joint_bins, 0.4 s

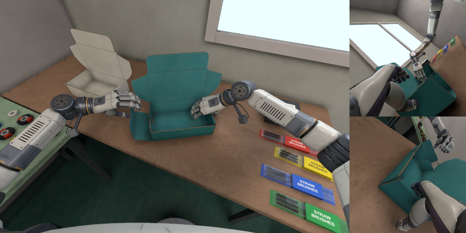R joints 56 39 -65 88 88 -58 -71, 586 -117 20, 35 3 -94, -17 98 -4, 84, tips 15 -3 125, 21 96 125, 4 96 125, -12 97 122, -28 97 106. L joints 19 53 -22 98 134 -57 -91, 509 190 124, 31 -67 -67, -1 70 -71, 60, tips 15 -9 124, 21 -84 125, 4 -84 125, -12 -85 121, -27 -87 109. Torso joints 607. Base. Head 3 50. Camera 124 3 564, 64 3 -77, 5 -100 0

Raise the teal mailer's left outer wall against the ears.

128 128 128 128 128 128 128 227 128 128 128 129 127 128 128 128 128 128 128 128 128 128 128 130 117 128 109 134 115 120 229 128 141 128 128 116 128 128 115 128 128 116 128 128 118 124 128 128 128 128 128 128
